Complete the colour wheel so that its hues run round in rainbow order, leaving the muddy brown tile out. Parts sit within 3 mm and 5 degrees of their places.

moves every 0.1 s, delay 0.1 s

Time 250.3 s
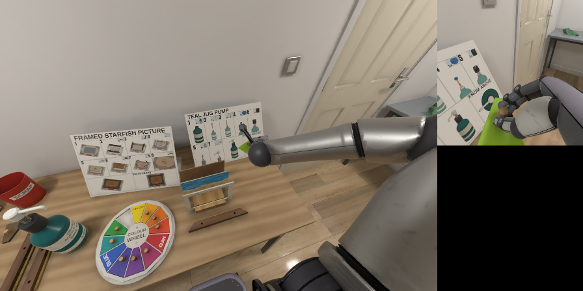C545 R533605359466569564590504544008t513529604i520549606m506550605r492532549e579535285

R489482490500511500500
hold
hold
hold
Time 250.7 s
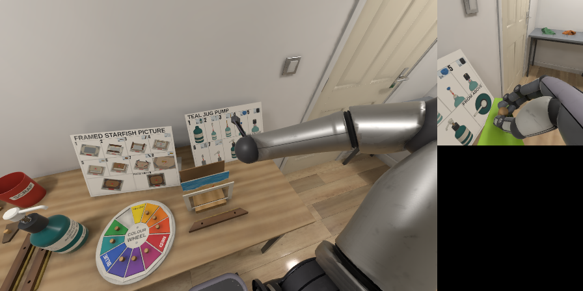C545 R530599355474568568595504532008t513529604i520549606m506550605r492532549e573529285

hold
hold
B502504502
R499499499 B504510506
B507518511
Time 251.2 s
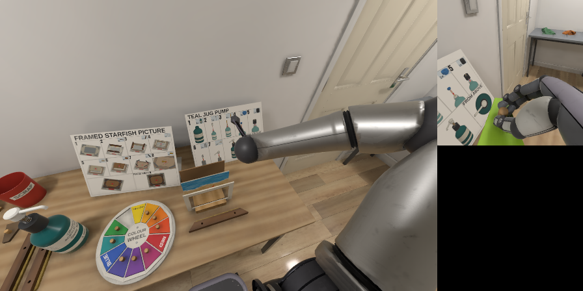C545 R530599356474568568595504532008t513529604i520549606m506550605r492532549e572529286

B510525515
B513533519
B515539523
B517545527
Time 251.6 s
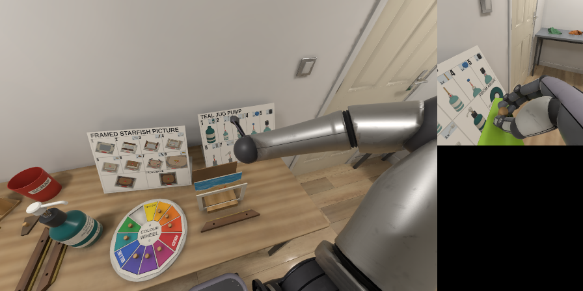C545 R530599355474568568595504532008t513529604i520549606m506550605r492532549e571529286

B519550531
B520555533
B522559535
B523562537
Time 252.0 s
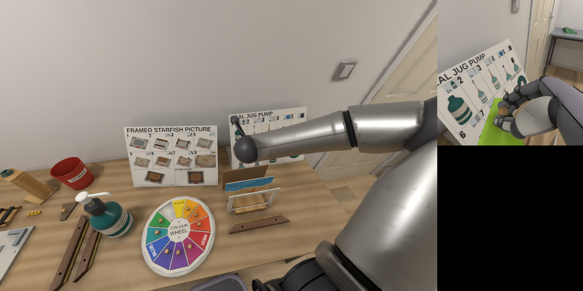C545 R530599355474568568595504532008t513529604i520549606m506550605r492532549e572529285

B524564539
B524566540
B524567541
B524567540
